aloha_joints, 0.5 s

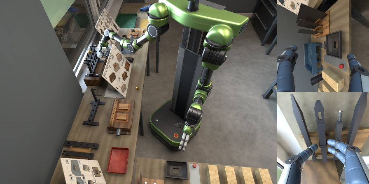R joints 86 38 57 36 -71 144, 211 -843 40, 21 18 -96, -65 76 0, 25, tips 0 -21 145, 12 20 146, -12 20 146. L joints 21 -15 131 4 -100 3, 469 358 94, 78 28 -56, -50 -27 -83, 126, tips 0 75 145, 12 -74 147, -12 -74 147. Torso joints 591. Base. Camera 942 551 1214, -40 -50 -77, -73 68 -6
[0.365, -0.253, 2.280, 0.063, -1.746, 0.054, 1.00, 0.000, 0.075, 0.145, 0.012, -0.074, 0.147, -0.012, -0.074, 0.147, 1.507, 0.672, 0.990, 0.623, -1.242, 2.520, 0.20, 0.000, -0.021, 0.145, 0.012, 0.020, 0.146, -0.012, 0.020, 0.146, 0.591, 0.000, 0.000, 0.000]

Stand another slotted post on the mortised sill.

[0.364, -0.253, 2.281, 0.062, -1.747, 0.056, 1.00, 0.000, 0.075, 0.145, 0.012, -0.074, 0.147, -0.012, -0.074, 0.147, 1.507, 0.679, 0.938, 0.631, -1.207, 2.494, 0.17, 0.000, -0.018, 0.145, 0.012, 0.017, 0.146, -0.012, 0.016, 0.146, 0.591, 0.000, 0.000, 0.000]
